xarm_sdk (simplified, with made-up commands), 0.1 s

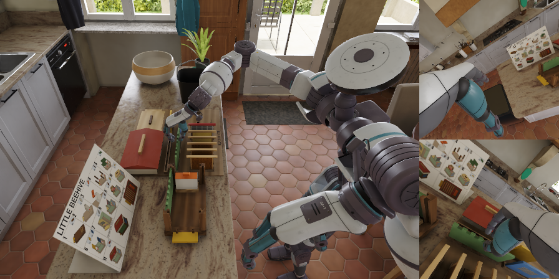R 719 -255 1102, 1 0 -100, 99 -13 1, 19, tips 22 39 153, 30 78 154, 6 78 154. L 526 543 1492, 0 0 -100, -100 0 0, 119, tips 21 14 152, 30 -130 154, 6 -130 154. Base. Camera 712 767 1986, -12 -74 -66, -99 14 2
right.set_servo_cartesian([718.8, -254.9, 1101.5, 179.5, 0.1, 82.6])
right.set_gripper_position(134)
right.move_thumb(21.6, 38.7, 152.7)
right.move_index(29.8, 77.8, 154.3)
right.move_middle(6.0, 77.9, 154.3)
left.set_servo_cartesian([525.9, 543.2, 1492.0, 179.9, 0.0, -90.1])
left.set_gripper_position(850)
left.move_thumb(21.4, 13.7, 151.9)
left.move_index(29.9, -129.6, 153.6)
left.move_middle(5.8, -130.1, 154.5)
base.move(0.0, 0.0, 0.0)

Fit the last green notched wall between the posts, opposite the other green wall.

right.set_servo_cartesian([718.7, -254.7, 1099.3, 179.4, 0.1, 82.6])
right.set_gripper_position(132)
right.move_thumb(21.7, 38.5, 152.7)
right.move_index(29.8, 77.2, 154.4)
right.move_middle(6.3, 77.1, 154.3)
left.set_servo_cartesian([525.6, 543.1, 1492.3, 179.9, 0.0, -90.1])
